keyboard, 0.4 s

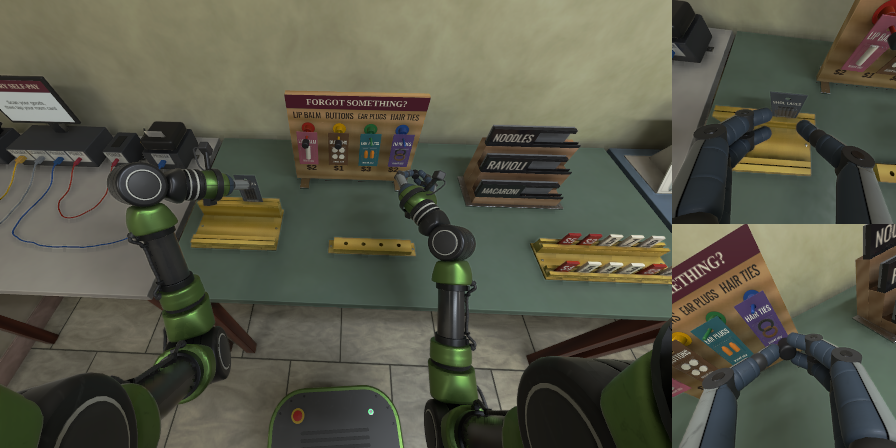R 205 517 533, 16 26 95, 91 33 -24, 8, tips 0 -12 143, 12 12 146, -12 14 146. L -255 500 487, 3 71 71, 100 0 -4, 27, tips 0 23 145, 12 -21 146, -12 -21 146. Base. Head -3 54. Camera 703, 0 81 59, 100 0 0

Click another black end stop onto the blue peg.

R> a16 r18 w19 i10 q4 l4 x8
